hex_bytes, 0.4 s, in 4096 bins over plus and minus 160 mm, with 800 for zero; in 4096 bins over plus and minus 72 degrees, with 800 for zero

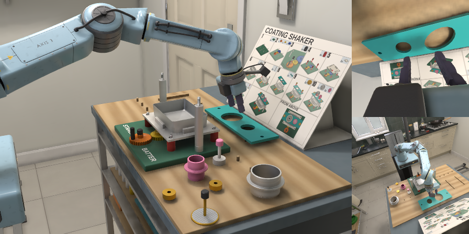R 177 420 1089, 26 96 9, -37 1 93, 47. Camera 1367, -1 38 93, 100 2 0

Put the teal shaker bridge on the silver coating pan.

7BB85890E7E47E47C259D
